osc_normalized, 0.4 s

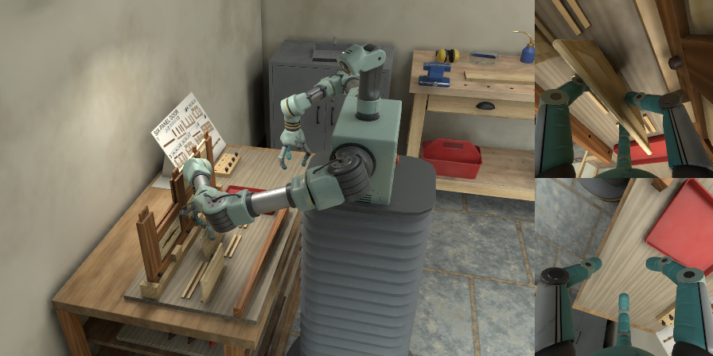R 325 -351 976, 0 0 -100, 100 1 0, 72, tips 0 -44 147, 38 22 146, -38 22 147. L 528 42 906, -10 0 -100, 100 1 -10, 57, tips 0 11 141, 43 -24 147, -43 -24 147. Base. Camera -71 1362 2012, 24 -81 -53, -96 -27 -3

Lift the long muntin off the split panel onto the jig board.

[0.000, 0.000, 0.000, 0.000, 0.000, 0.000, 0.00, 0.000, 0.000, 0.000, 0.000, 0.000, 0.000, 0.000, 0.000, 0.000, 0.000, 0.000, 0.000, 0.000, 0.000, 0.000, 0.06, 0.000, 0.090, 0.035, 0.000, 0.000, 0.000, 0.000, 0.000, 0.000, 0.000, 0.000, 0.000]
